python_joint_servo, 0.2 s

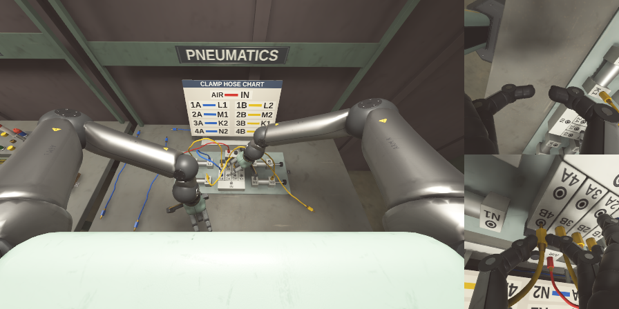R joints 80 21 -120 94 -42 -24 37, 531 -52 94, 28 15 -95, -50 87 0, 8, tips 0 -13 143, 23 77 145, 0 12 145, -23 78 145. L joints 77 31 -116 131 -72 -31 27, 289 141 140, 2 2 -100, 95 32 2, 16, tips 0 18 129, 23 -102 129, 0 -16 130, -23 -100 131. Torso joints 926. Base. Head 0 57. Camera 126 1 818, 54 0 -84, 0 -100 0
right.servo_j([1.392, 0.371, -2.089, 1.635, -0.736, -0.413, 0.648])
right.gripper.move(0.008)
right.move_thumb(0.000, -0.013, 0.143)
right.move_index(0.023, 0.077, 0.145)
right.move_middle(0.000, 0.012, 0.145)
right.move_ring(-0.023, 0.078, 0.145)
left.servo_j([1.342, 0.541, -2.033, 2.283, -1.264, -0.544, 0.473])
left.gripper.move(0.016)
left.move_thumb(0.000, 0.018, 0.129)
left.move_index(0.023, -0.102, 0.129)
left.move_middle(0.000, -0.016, 0.130)
left.move_ring(-0.023, -0.100, 0.131)
torso.move(0.926)
base.move(0.000, 0.000, 0.000)
head.move(0.000, 0.999)

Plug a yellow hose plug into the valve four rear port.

right.servo_j([1.384, 0.371, -2.091, 1.624, -0.728, -0.407, 0.638])
right.gripper.move(0.000)
right.move_thumb(0.000, 0.015, 0.126)
right.move_middle(0.000, -0.029, 0.114)
left.move_ring(-0.023, -0.103, 0.128)
